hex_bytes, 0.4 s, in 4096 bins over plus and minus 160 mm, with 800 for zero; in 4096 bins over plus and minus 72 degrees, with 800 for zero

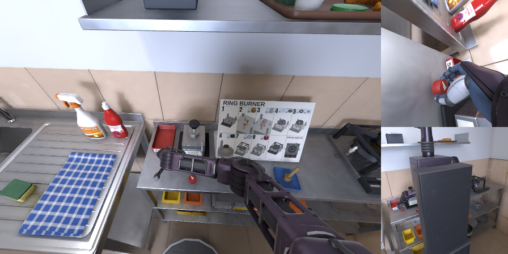R -116 652 368, 18 97 16, -66 0 75, 32, tips 13 17 104, 20 61 105, 6 61 105, -8 33 49, -18 33 45. Base. Camera 681, 0 74 67, 100 0 0

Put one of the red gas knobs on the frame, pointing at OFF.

6DF7E83B383D803905CAE7FF8307F27FD7EE7FF7F57EF7FE80180C7F8800800800800800800
